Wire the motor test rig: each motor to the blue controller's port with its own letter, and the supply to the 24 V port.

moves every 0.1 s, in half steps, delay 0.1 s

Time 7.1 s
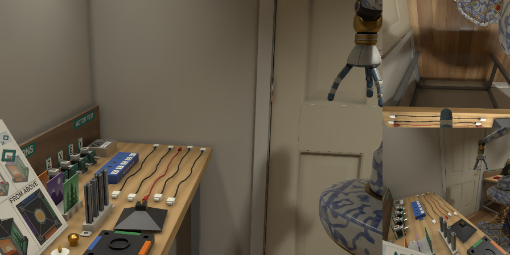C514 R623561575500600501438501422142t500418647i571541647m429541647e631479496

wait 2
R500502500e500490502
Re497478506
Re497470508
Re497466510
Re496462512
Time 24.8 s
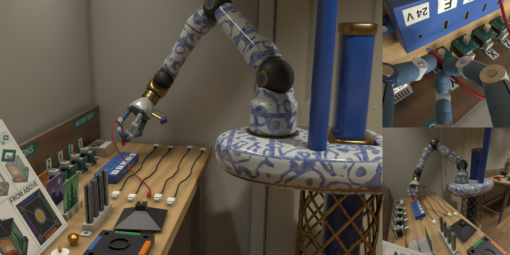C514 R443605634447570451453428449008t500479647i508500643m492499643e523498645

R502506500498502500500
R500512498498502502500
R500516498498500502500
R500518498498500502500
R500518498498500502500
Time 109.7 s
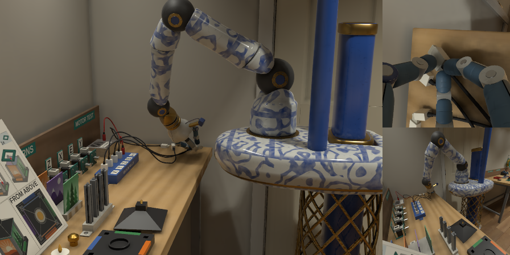C514 R502619652546571553454570446008t500479647i508501644m492501644e492504587

R450426471475496505500
R438422465465496507500
R432430464458494508500
R430440464456492510500
R429450462456492514500
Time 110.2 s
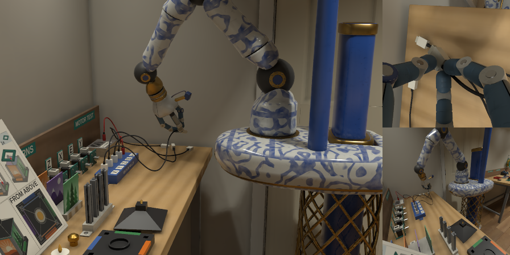C514 R485599642538588530454546424008t500479647i508501644m492501644e510484598

R429456462453492516500
R429462462453490518500
R429468462453488518500
R429474462455488520500
R431478462455490522500
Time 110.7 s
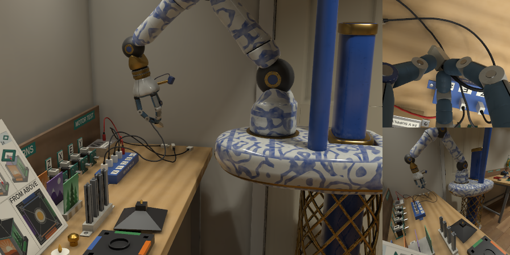C514 R466589630522597495459505409008t500479647i508501644m492501644e514483609

R429482462456490524500
R427484462456490526500
R427488460458490528500
R425492459459492531500
R421496457459492531500
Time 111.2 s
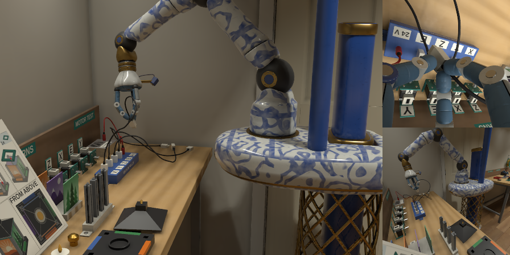C514 R446585618502592460472462412008t500479647i507501644m492501644e512489620

R418500454461492531500
R414506452463494531500
R412512449466496530500e463560531
R406520447470496528500
R403528444477498523500
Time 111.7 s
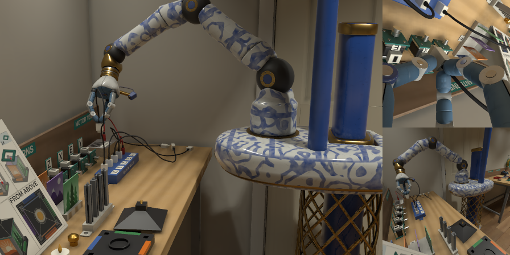C514 R423585604485573433492432427008t500479647i507501644m492501644e503504628

R414536450488500514500
R429542456495502505500
R450540467
R467538479
R482530487
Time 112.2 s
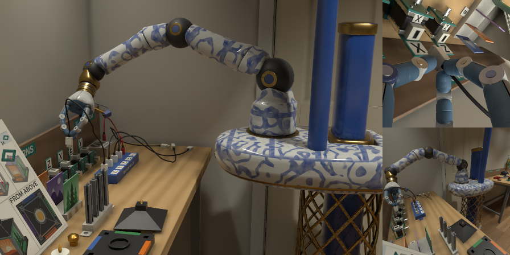C514 R406594594481568429497427431008t500479647i507501644m492501644e491521625

R489522492
R494512497
hold
hold
hold
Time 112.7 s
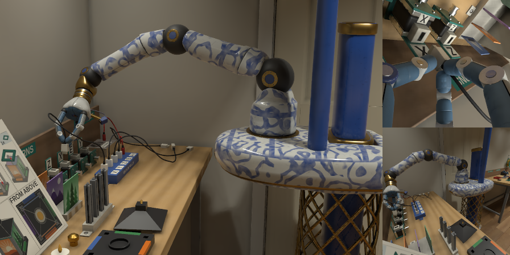C514 R404597593481568429496427431008t500479647i507501644m492501644e490524624

hold
hold
hold
R500506498504502501500
R501512496506502501500
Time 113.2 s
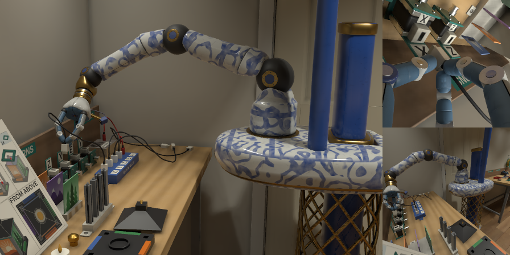C514 R404598593480569430496428431008t500479647i507501644m492501644e490523624

R501514496508502501500
R501514496508504501500
R501514494508504501500
R501514496508502501500
R498510498
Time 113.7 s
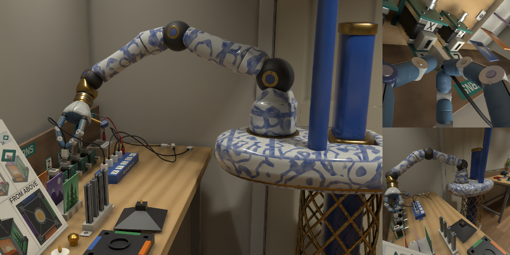C514 R404602592478573435495432426008t500479647i507501644m492501644e490521623

R500506500
R500504500
R500504500
R500504500
R500504500
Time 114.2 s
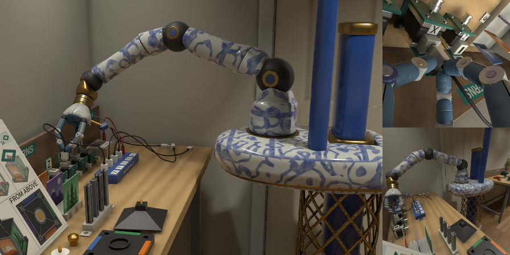C514 R404604591478573436495433426008t500479647i507501644m492501644e490521622

R500506500
R500508500
hold
R500506500
hold
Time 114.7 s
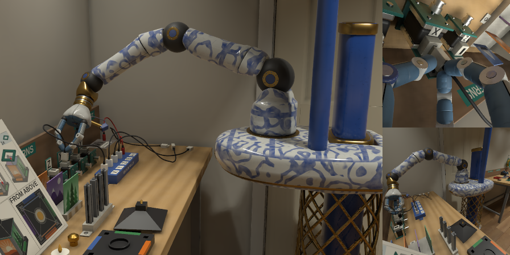C514 R404604592478573436495433426008t500479647i507502644m492502644e490522622

hold
R500510500
R500516502
R501520504
R501526506
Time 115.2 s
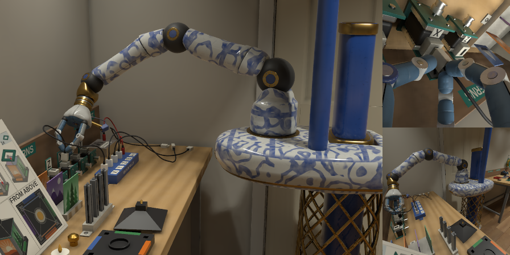C514 R404605592477573436495433426009t500479647i507505645m492504645e490522623

R499530504
R497532504
R500532502
R500534502
hold
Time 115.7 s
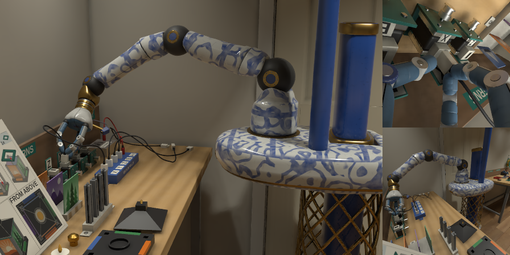C514 R404607594477572435496433426016t500479647i505512645m492511646e489525624

R497528495
R497516492
R497504490
R498494488
R497490492i488491492m513492492
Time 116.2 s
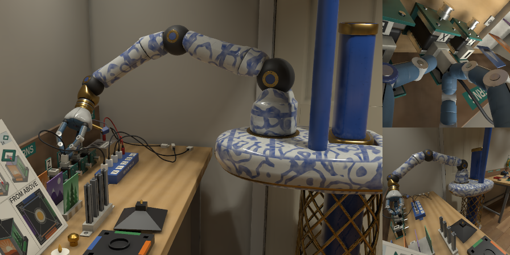C514 R404606593477573435495433426010t500479647i506507645m492505645e490524623

R499492496i488495493m513497493
Ri487499493m512500494
Ri485499493
Ri484499492
hold
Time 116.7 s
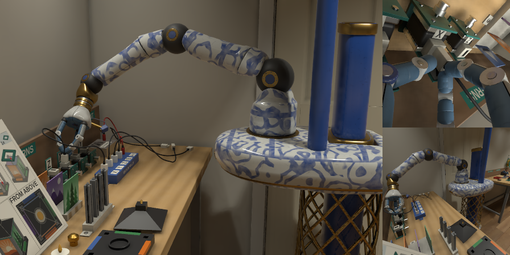C514 R404606592478573436495433426008t500479647i505504644m492503644e490523623

hold
hold
hold
hold
hold
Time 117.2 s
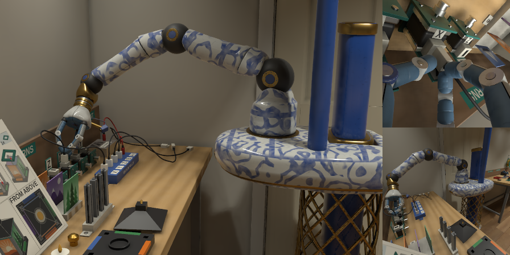C514 R404606592478573436495433425008t500479646i505504644m492503645e490523623

hold
R500496500t500504500i493501496m504503498
R502494502t500499500i517509502m487510502
R503492506i520510502m484511502
R503488510i521509503m483510502
R504480515i507502501m495502501
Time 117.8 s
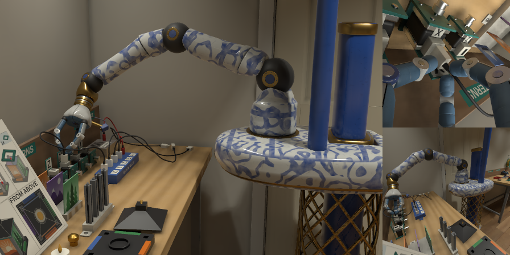C514 R404604593478573436495433426027t500479647i518511646m481512646e490522623

R505472523i499499500m501498500
R507456535i496498500m504497500
R511440550
R525430570
R539428584501502496500
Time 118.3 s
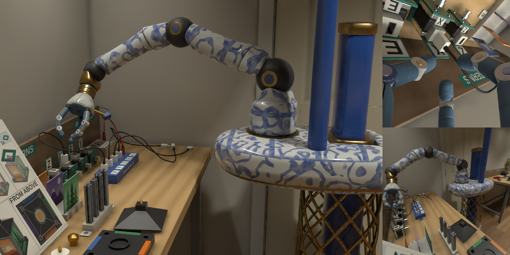C514 R406593603477574436495434425029t500478647i520511646m481511647e495515627

R547442585502508482500
R548460579507514467500
R546474573508516459500
R545484565510518457500
R544492561512522455500
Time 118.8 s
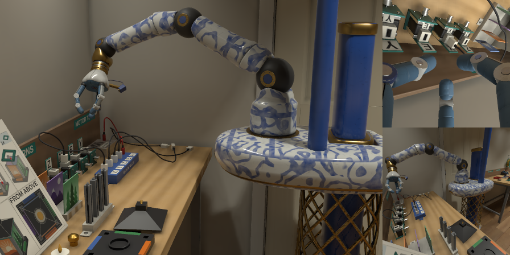C514 R419580625489580442471441424028t500478647i519511646m481511647e499512630

R543498556514522456500
R545504553518524456500
R548508549520524456500
R549510543520524458500
R547516543522526461500
